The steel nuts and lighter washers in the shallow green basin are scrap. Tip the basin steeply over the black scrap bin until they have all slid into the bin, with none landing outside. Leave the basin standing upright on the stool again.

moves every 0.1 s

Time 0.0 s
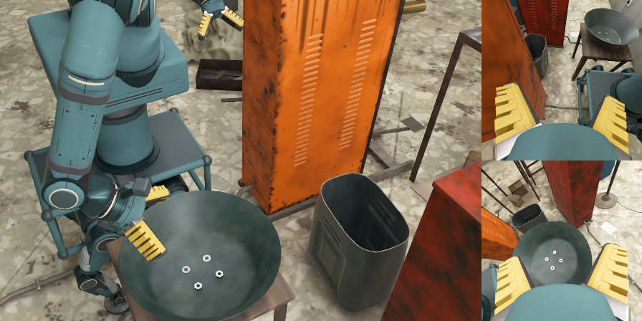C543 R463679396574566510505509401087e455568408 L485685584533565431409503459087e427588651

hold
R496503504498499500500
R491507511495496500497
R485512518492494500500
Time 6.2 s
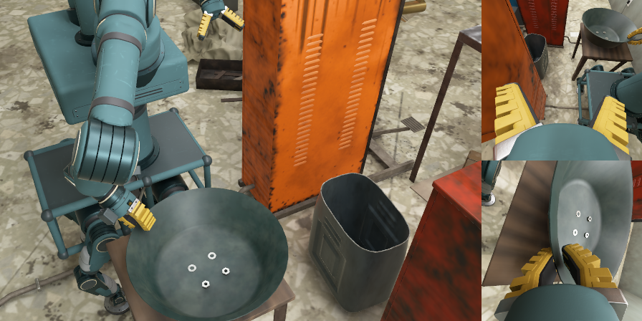C543 R440734441563576484567436462003e443637400 L485685584533564431409503459087e427588651

R500500500500500500540
R500500500500500500540
R500500500500500500540
R500500500500500500529
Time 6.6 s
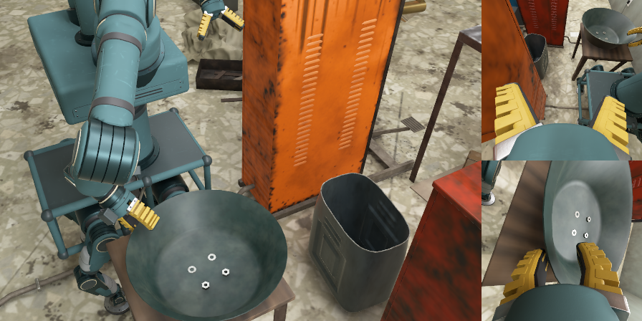C543 R440734441563576483567436462047e443637400 L485685584533564431409503459087e427588651

hold
hold
hold
hold
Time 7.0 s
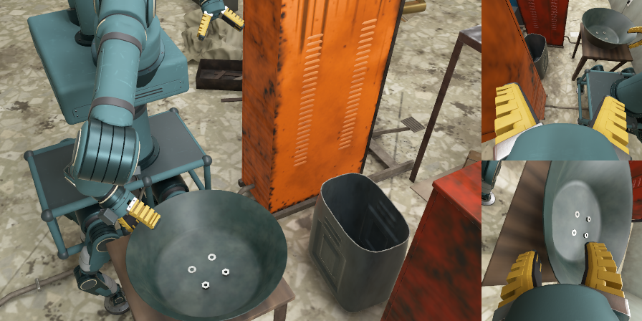C543 R440734441563576483567436462062e443637400 L485685584533564431409503459087e427588651

hold
R499508504501500502500
R499517508502500504500
R503524505502499504500
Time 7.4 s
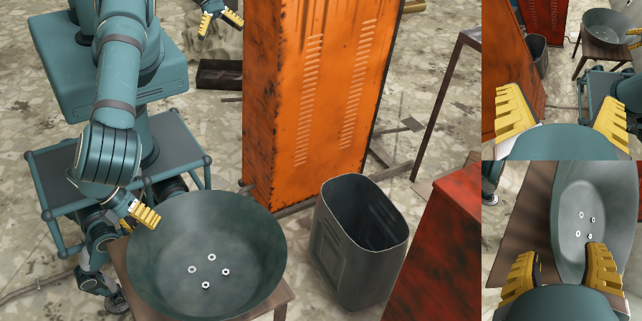C543 R440737443561578484569438462062e444640401 L485685584533564431409503459087e427588651

R508525499501499504500
R509520496
R508514497
R505507498
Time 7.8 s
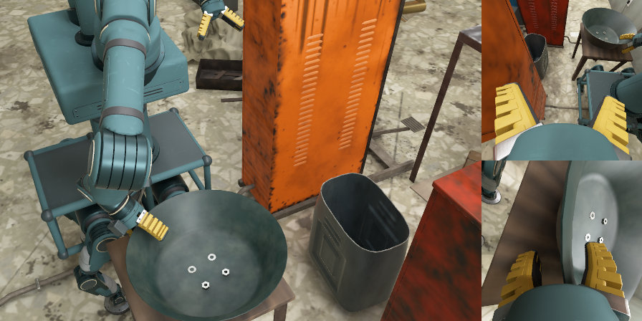C543 R443746442558580486571441462062e447644403 L485685584533565431409503459087e427588651

hold
hold
R499500500501500500460
R499500500501500500460
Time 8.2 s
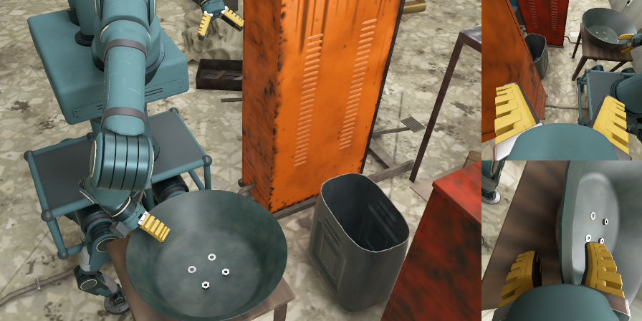C543 R444747442558580486571441461062e448645403 L485685584533564431409503459087e427588651

R500500500500500500460
hold
R500500500500500500460
R500500500500500500475
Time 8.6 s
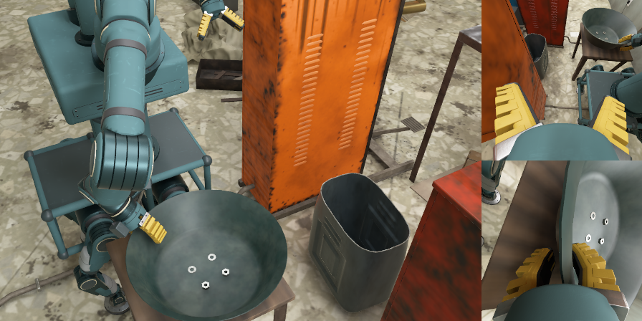C543 R444747442558580486571441461024e448645403 L485685584533564431409503459087e427588651

hold
hold
hold
hold
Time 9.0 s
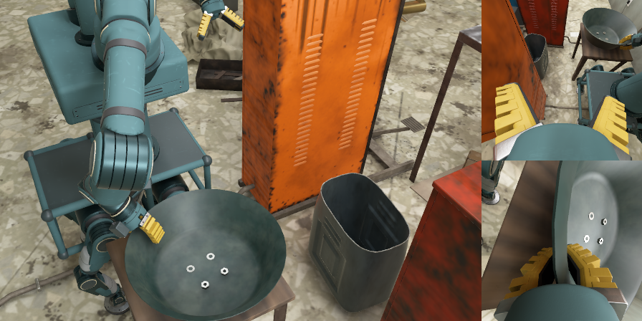C543 R444746442559580486571441461003e448644402 L485685584533564431409503459087e427588651

hold
hold
R499493501500500499500
R498483501499500498500
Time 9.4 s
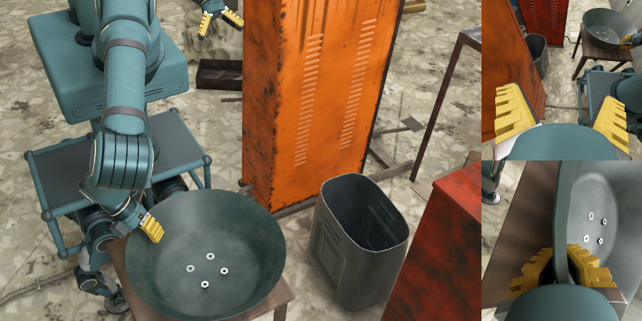C543 R444746442559580486571441461002e448644402 L485685584533564431409503459087e427588651

R499472500498501496500
R499466501498501495500e489480493
R500476500e491488496
R499492500499500496500e493498499
